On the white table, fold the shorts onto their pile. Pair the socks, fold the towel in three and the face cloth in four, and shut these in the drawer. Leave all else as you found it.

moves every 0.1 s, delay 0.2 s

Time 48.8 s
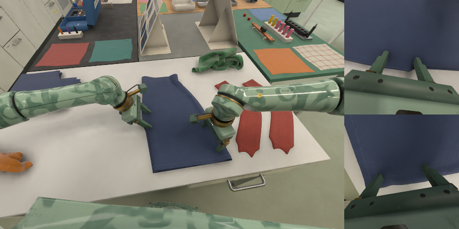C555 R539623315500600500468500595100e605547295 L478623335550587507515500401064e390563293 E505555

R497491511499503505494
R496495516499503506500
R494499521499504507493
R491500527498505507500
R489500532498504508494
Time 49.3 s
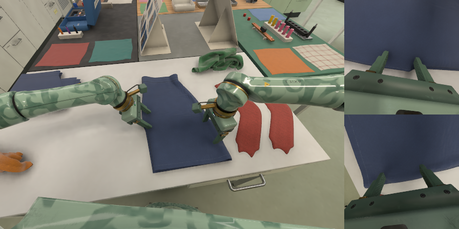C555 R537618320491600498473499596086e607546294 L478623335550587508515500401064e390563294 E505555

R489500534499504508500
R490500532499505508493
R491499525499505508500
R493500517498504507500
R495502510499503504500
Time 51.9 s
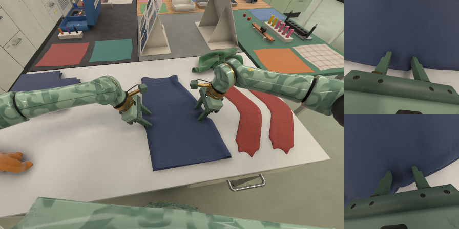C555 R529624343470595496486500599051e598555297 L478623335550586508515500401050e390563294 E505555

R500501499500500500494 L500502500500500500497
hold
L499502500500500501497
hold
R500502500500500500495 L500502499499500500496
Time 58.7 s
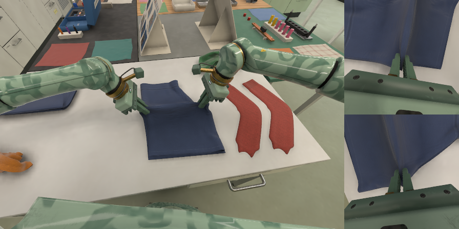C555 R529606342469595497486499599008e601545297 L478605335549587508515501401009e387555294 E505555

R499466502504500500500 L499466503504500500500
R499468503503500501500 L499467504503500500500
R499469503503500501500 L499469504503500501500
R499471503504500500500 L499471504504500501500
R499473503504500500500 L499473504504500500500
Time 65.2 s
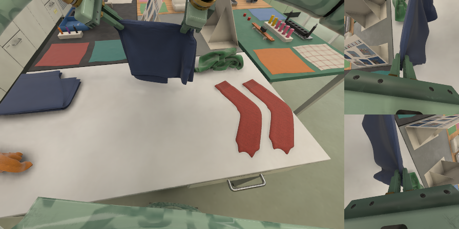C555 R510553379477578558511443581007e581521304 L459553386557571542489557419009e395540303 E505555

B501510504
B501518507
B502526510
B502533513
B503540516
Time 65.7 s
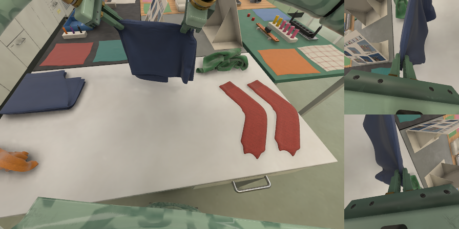C555 R510553379477578558511443581007e580521304 L458553386556571542489557419009e394540303 E505555

L499499499 B503546518
B503551519
B503555521
B503558523
B504560524
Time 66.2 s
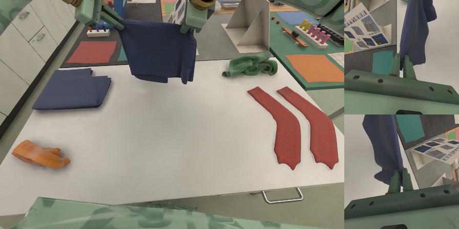C555 R510553379477578558511443581007e580521304 L459553386556571542489557419009e394540303 E505555

B504560524
B503560523
B503559523
B503556522
B503552521
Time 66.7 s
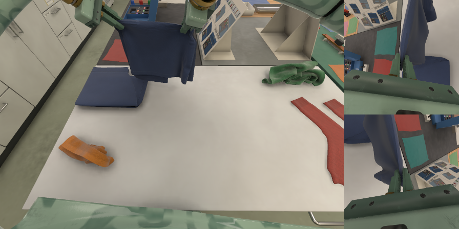C555 R510553379477578558511443581007e581521304 L459553386557571542489557419009e395540303 E505555

B503548519
B503543516
B503536514
B502529511
B501521508
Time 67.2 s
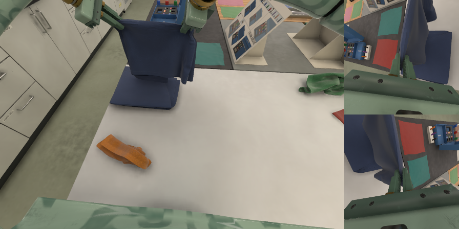C555 R510553379477578558511443581007e583521304 L459553386557571542489557419009e397540303 E505555

B501513505
hold
hold
hold
hold
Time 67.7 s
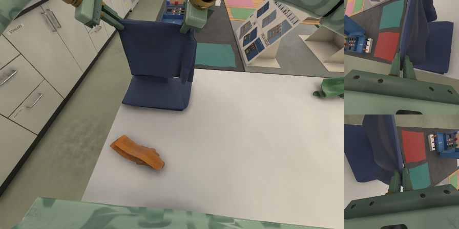C555 R510553379477578558511443581007e581521304 L459553386557571542489557419009e395540303 E505555

hold
hold
hold
hold
hold
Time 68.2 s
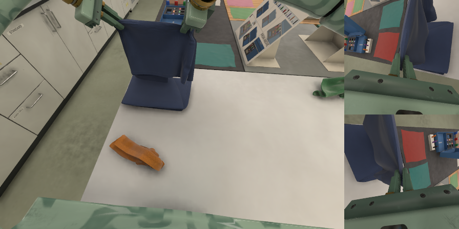C555 R510553379477578558511443581007e581521304 L459553386557571542489557419009e394540303 E505555

hold
hold
E502493
R500499499 E508474
E516451
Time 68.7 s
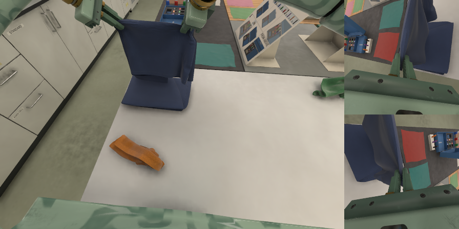C555 R510553379477578558511443581007e581521304 L459553386557571542489557419009e395540303 E505555

E520440
E516451
hold
hold
hold
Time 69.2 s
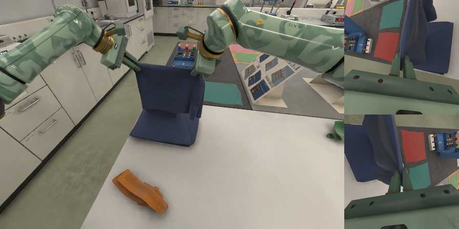C542 R521556374482578560517443580007e586524295 L470556385560571538482557420009e400543308 E509541

hold
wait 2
R503499513504500499500 L502499512504500499500
R505499526507500498500 L504499525507499498500
R506500531509499498500 L505500530508499498500
R506500530509499498500 L505499529509499498500
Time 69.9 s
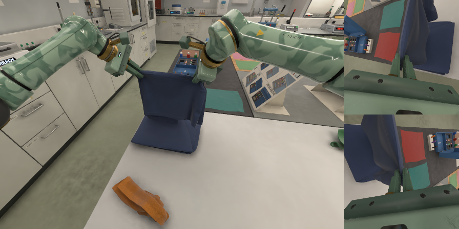C540 R523557376483577562518441579007e585525295 L472557388560570539482559421009e402544310 E510540

R506499527509499498500 L504498526510499498500
R505500525510500499500 L504499524510499499500
R504501523510500499500 L504500523509499499500
R505501522509499498500 L504500522509499498500
R505502520507499498500 L504501520508499498500
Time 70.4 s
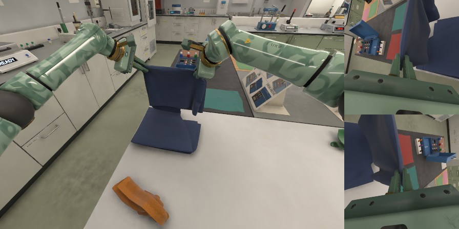C540 R526557393484566574515428568007e579531297 L475557404562560550485572432009e412548314 E510540

R504504518506500499500 L503504519506499499500
R504507517505500499500 L503507518504499499500
R504508516504500499500 L504508516504499499500
R503509513504500499500 L503509512505500499500
R501510508504500499500 L501510508504500499500
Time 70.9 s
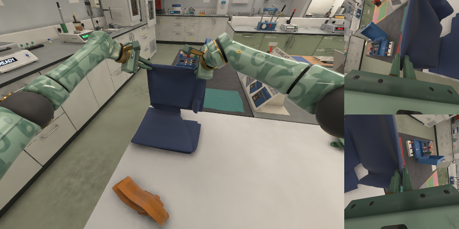C540 R528560403485559580512421560007e575535299 L476560414563553556487579440009e419549317 E510540

R500512501 L500512501
R500514495500500500500 L499514495499500500500
R499516490498500501500 L498516490498500501500
R498518488 L497517488498500501500
R497518486498500501500 L497517486498500500500
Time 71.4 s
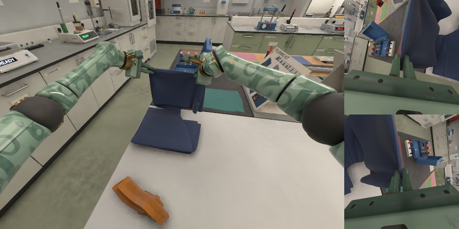C540 R528568406485556582512419558007e574540299 L477567417563551558488581442009e421554316 E510540

R497517485498500500500 L497517485498500500500e483508493
R497516485497500500500 L497516485498500500500
R497516485497500501500 L497516485497500500500
R497516485497500501500 L497516485497500501500
R497516485 L496516485498500501500
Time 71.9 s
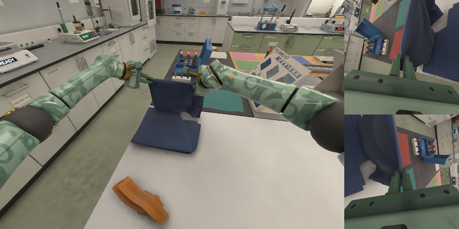C540 R527578399485560579513422561007e579544298 L476577410563554556488578439009e413559312 E510540

R497515484498500500500 L496515484498500500500
R497515483497500500500 L496515483497500500500
R497515482497500501500 L496515482497500501500
R497515482497500501500 L497515482497501501500
R496515481497500500500 L496515481
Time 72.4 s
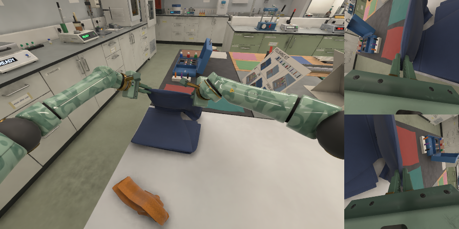C540 R525587391484563576514425565007e584547296 L474587401562557554487575435009e405564308 E510540

R496515480497500500500 L495515480498500500500
R495514479 L495515479497500501500
R496513480498500501500 L496513480497500501500
R498508487 L498507487
R499502495499500500500
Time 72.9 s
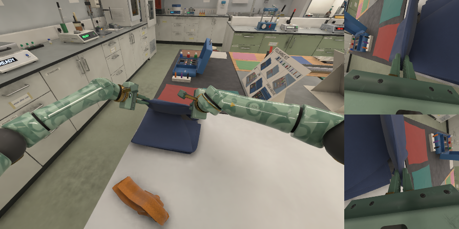C540 R523595381484566573514428568007e587550295 L472595392562560551486572432009e399566303 E510540

hold
hold
hold
hold
hold
hold
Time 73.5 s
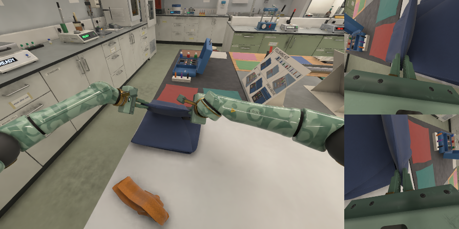C540 R522597378483567572515429569007e588551294 L471597389561561550485571431009e397567301 E510540

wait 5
R500500498 L499501498499500500500
R498507490498500500500 L498508491498500500500
R496516482496500501500 L496516482497500500500
R496519479496500501500 L495519479496500501500
R496519479496500501500 L496518479496500501500
R497518480496500501500 L496518480496500501500
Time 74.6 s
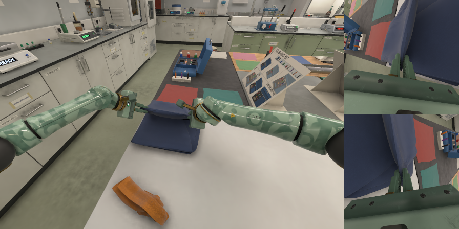C540 R521602374483570570515432572007e589552294 L470602384561563548485569429009e395568299 E510540

R497516481496500501500 L496516481496500501500
R496514482496500501500 L496514482496501501500
R496512483496500500500 L496513483495500501500
R497511484495500500500 L497511484495500501500
R497510484495500501500 L497509484496500501500
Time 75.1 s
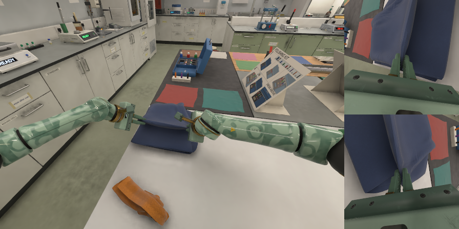C540 R519611363482575564516438577007e591557292 L468611373560568542484562423009e390569294 E510540

R497508485497500501500 L497508485497500500500
R497506486498500501500 L497507486497500500500
R498505487497500500500 L497506486
R498505487497500500500 L498505487498501501500
R497505488498500501500 L498504488497501501500
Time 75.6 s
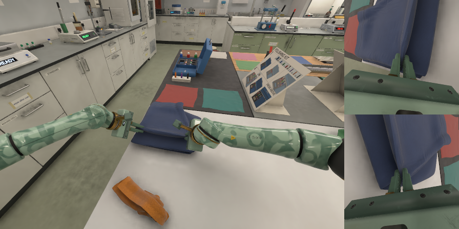C540 R518616355481578559517443581007e592559291 L466616366559571539484557420009e387569290 E510540

R498505488498500501500 L498504488497500501500
R498504488497500500500 L497504489497500501500
R498503489497500500500 L497503490
R498502493 L498502493498500500500
R499502497498500501500
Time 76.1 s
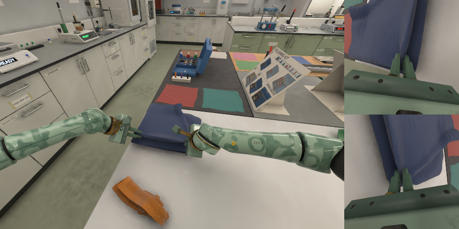C540 R516618350480580557517446582008e592560291 L465618360559573536483554418009e384568288 E510540

hold
hold
hold
R499500495 L499500496
R499498493 L499498493
R498498493 L499498493
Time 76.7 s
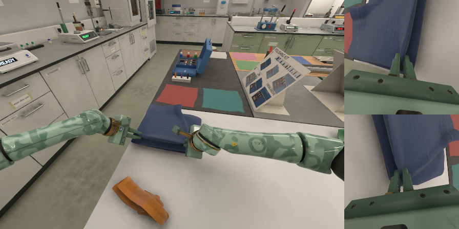C540 R516618349480580556518446583008e593560291 L465618360559573536483554418009e384568287 E510540

R499498494499500500510 L499498495499500501510
R499497496 L499497496
R499496498
R499496498 L500497498
R500497498500500500511 L500497498500500500509
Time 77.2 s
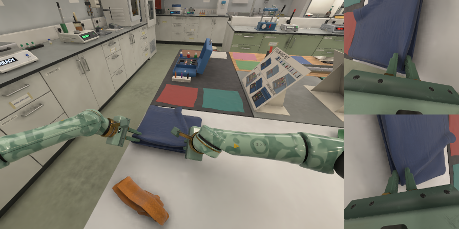C540 R516617346480581556518447583017e593559291 L465617357558573535483553417019e382567286 E510540

R500497499 L499497499
R500497498 L499497498
R499496495 L499496495
R499496491 L498495492
R499495487 L496494488
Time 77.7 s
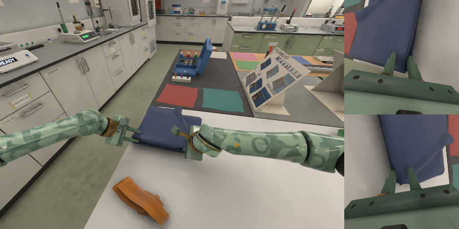C540 R515615345480581555518447583028e594558291 L464615356558574535483553417028e381566286 E510540

R499494485500500500504 L495494485500500500504
R499493484 L494493484
R500492483499500500505 L493491485499500500504
R502489484495500501500 L493489486495501501500
R505487484490500502505 L493488486490501502505
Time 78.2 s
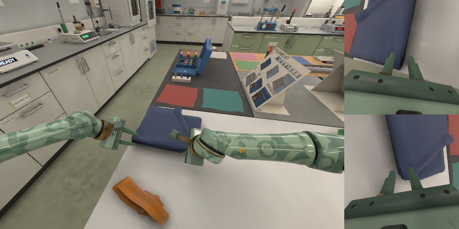C540 R515613339480581555518447583032e595556290 L462613350558574535483553417032e378563282 E510540

R508484483488500502500 L492485487488500502500
R512481483488500502505 L490481487487500502504
R516477482487500503500 L488477487487500503500
R519474482487500503504 L488474488488500503505
R522472481487500503500 L488472489488500503500
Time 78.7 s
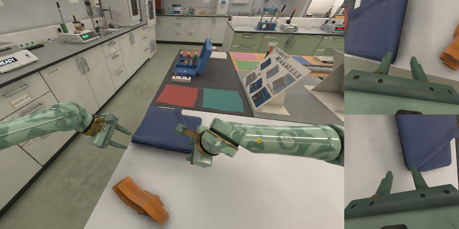C540 R518605330477588542519462591046e601551288 L458605342556580522481538409045e375557280 E510540

R522471483488500502500 L488472490488500503500
R514481489492500501500 L492481494492501501500
L497493498
hold
hold
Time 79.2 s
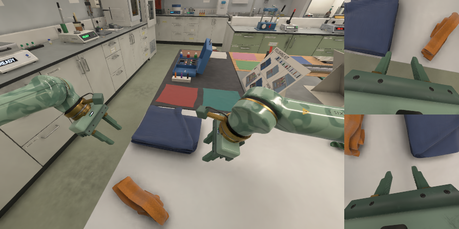C540 R528592321473594522520483596050e611543282 L451592337552585505480518404050e374551281 E510540

hold
hold
hold
R501500500
hold
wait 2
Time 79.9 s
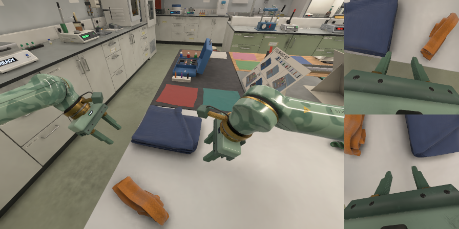C540 R529592321473594522520483596050e611543282 L451592337552585504480518404050e374551281 E510540

B500499500
B500496500
R500500499 B499491499
B498485499
B498480498
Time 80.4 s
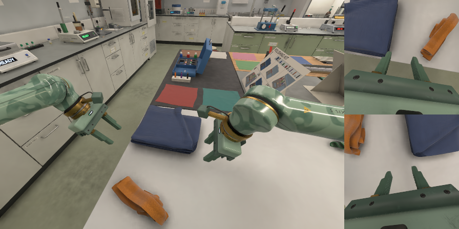C540 R529592321473594522520483596050e611543282 L452592337553585504480518404050e375551281 E510540

B498475498
B497471497
B497467497
B496463497
B496459497
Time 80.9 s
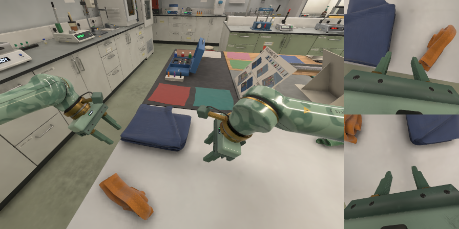C540 R529592321473594522520483596050e609543282 L452592337553585504480517404050e373551281 E510540

B495455496
B495451496
B495448496
B495445495
B494443495
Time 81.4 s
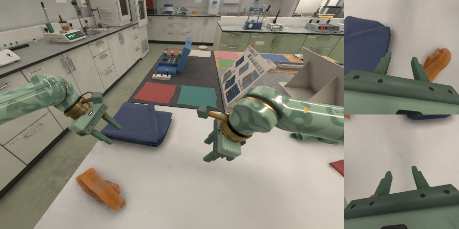C540 R529592321473594522520483596050e608543283 L452592337553585504480518404050e372551282 E510540

B494441495
B494439495
B493437494
B493436494
B493435494
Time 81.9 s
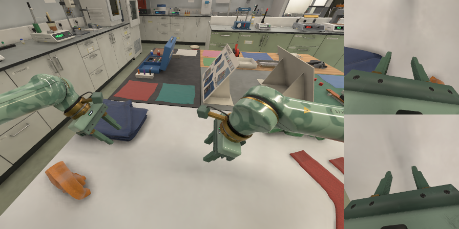C540 R529592321473594522520483596050e607543283 L452592337553585504480518404050e371551282 E510540

B494435495
B494436495
B493437495
B493437494
B494438494
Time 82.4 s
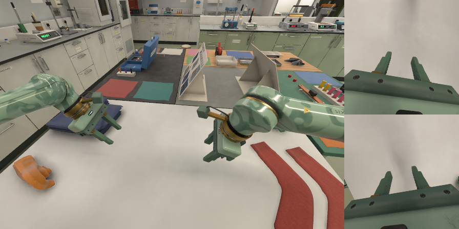C540 R529592321473594522520483596050e611543282 L451592337552585504480517404050e374551281 E510540

B494440495
B494442495
B494445495
B495447496
B495450496
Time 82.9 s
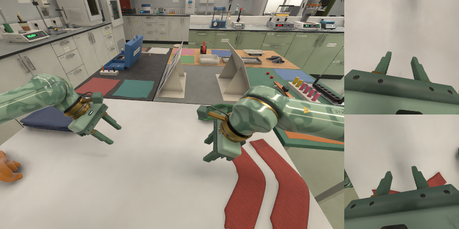C540 R529592321473594522520483596050e608543283 L451592337552585504480518404050e371551282 E510540

B495454496
B496458496
B497461497
B497465497
B497470497
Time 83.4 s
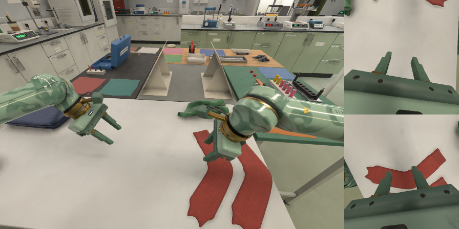C540 R529592321473594522520483596050e611543282 L451592337552585504480518404050e374551281 E510540

B497475498
B498479499
B498484499
B499489499
B499494499
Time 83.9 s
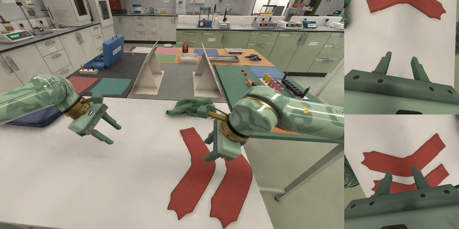C540 R529592321473594522520483596050e610543282 L451592337552585504480518404050e374551281 E510540

hold
hold
hold
hold
hold
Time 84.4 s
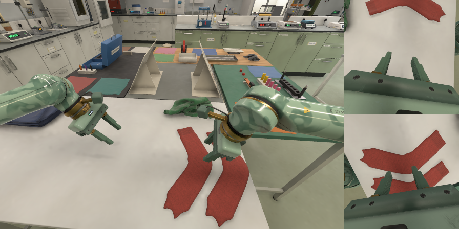C540 R529592321473594522520483596050e611543282 L452592337552585504480518404050e374551281 E510540

E495505
E479521
E463538
E458542
hold
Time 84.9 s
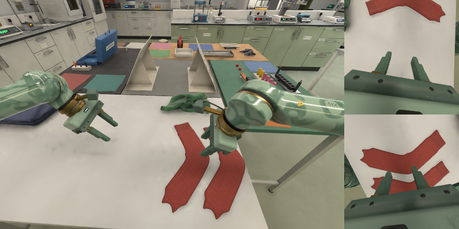C543 R525591323472594521516483597050e608542287 L447591335552585507484518403050e372550276 E507543

hold
hold
hold
hold
hold
hold
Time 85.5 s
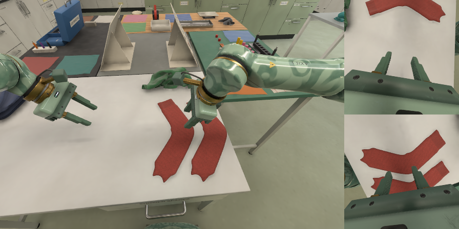C550 R513589326470594517503483598050e601540302 L434589329551585513496518402050e368548261 E500550

R504501494498503498500 L520501510499497499500
R508503489497506497500 L540503521498494498500
R510504488497508497500 L548504525498492498500
R510504487496508496500 L547504524498492499500
R509505486496507496500 L545505522498492498500
R508506487496507496497 L543506522499492498497
